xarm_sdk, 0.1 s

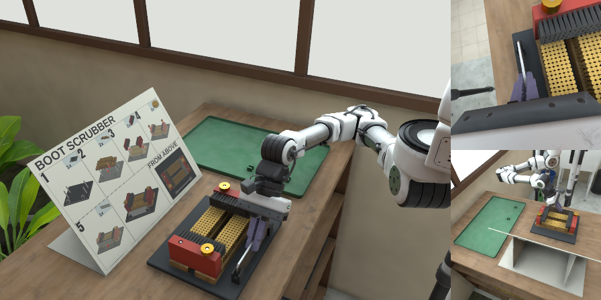R 518 187 51, -6 57 -82, 99 10 0, 5. Base. Camera 203 733 729, 48 -68 -55, -82 -57 -2
arm.set_servo_cartesian([518.3, 187.3, 51.2, -179.8, -35.2, 95.8])
arm.set_gripper_position(37)
base.move(0.0, 0.0, 0.0)

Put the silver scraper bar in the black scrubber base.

arm.set_servo_cartesian([518.9, 187.1, 50.1, -179.8, -34.4, 95.8])
arm.set_gripper_position(152)
base.move(-0.2, 0.2, 0.0)
